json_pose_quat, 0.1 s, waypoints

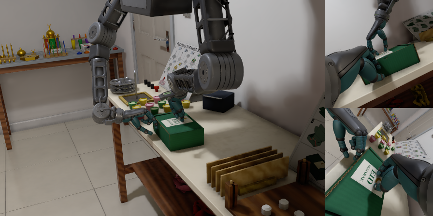R 80 27 888, 25 -1 -97, 8 100 1, 29, tips 13 25 124, 20 67 124, 4 70 125, -12 71 122. L -23 69 841, 57 -29 -77, -79 6 -61, 9, tips 15 -28 125, 16 -61 125, 6 -43 74, -10 -40 66. Base. Camera -488 -1181 1427, 35 87 -35, 92 -40 -5
{"right": {"position": [0.080, 0.027, 0.888], "rotation": [0.127, 0.040, 0.991, 0.002], "gripper": 0.029, "thumb": [0.013, 0.025, 0.124], "index": [0.020, 0.067, 0.124], "middle": [0.004, 0.070, 0.125], "ring": [-0.012, 0.071, 0.122]}, "left": {"position": [-0.023, 0.069, 0.841], "rotation": [0.131, -0.609, 0.716, -0.316], "gripper": 0.009, "thumb": [0.015, -0.028, 0.125], "index": [0.016, -0.061, 0.125], "middle": [0.006, -0.043, 0.074], "ring": [-0.010, -0.040, 0.066]}, "base": [0.000, 0.000, 0.000]}

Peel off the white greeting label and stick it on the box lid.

{"right": {"position": [0.069, 0.024, 0.881], "rotation": [0.111, 0.039, 0.993, -0.006], "gripper": 0.031, "thumb": [0.015, 0.024, 0.124], "index": [0.021, 0.070, 0.125]}, "left": {"position": [-0.017, 0.068, 0.842], "rotation": [0.138, -0.616, 0.709, -0.315], "gripper": 0.015, "thumb": [0.016, -0.028, 0.125], "index": [0.014, -0.073, 0.127], "middle": [0.006, -0.044, 0.074], "ring": [-0.010, -0.041, 0.065]}, "base": [0.000, 0.000, -0.001]}
